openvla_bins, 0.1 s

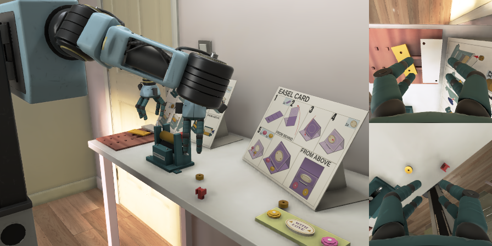R 24 65 1041, -4 99 16, -6 16 -99, 34, tips 19 -25 131, 19 25 131, -19 25 131, -19 -25 131. L -145 -37 1600, 3 96 27, 80 -18 57, 64, tips 19 40 131, 19 -40 131, -19 -40 131, -19 40 131. Base. Camera 479, -3 -96 -27

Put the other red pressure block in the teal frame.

129 133 119 126 95 128 77 128 128 128 128 128 128 128 128 128 128 128 128 128 128 128 128 128 128 147 128 128 128 128 128 128 128 128 128 128 128 128 128 128 128
